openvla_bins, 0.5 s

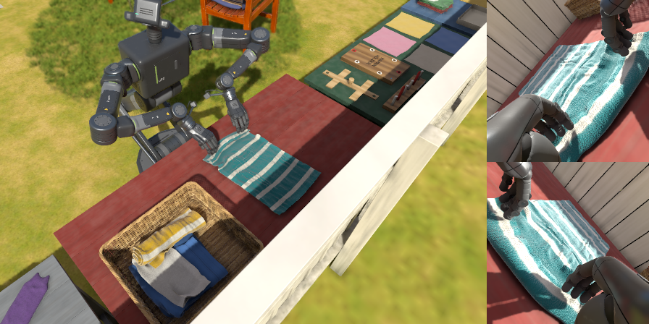R -159 -63 1486, 12 71 69, 91 21 -37, 45, tips 14 17 124, 21 76 126, 4 76 125, -12 76 122, -28 77 110. L -33 -169 1572, 12 71 70, -43 -59 68, 44, tips 14 -17 124, 21 -77 126, 4 -76 125, -12 -76 122, -27 -76 110. Base. Camera 1951, 2 -61 -79

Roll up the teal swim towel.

132 134 129 130 126 130 116 128 128 128 128 127 128 128 128 128 128 128 128 128 128 128 132 134 129 130 127 129 116 129 127 128 127 129 128 128 128 128 128 128 128 128 128 128 128 128 128
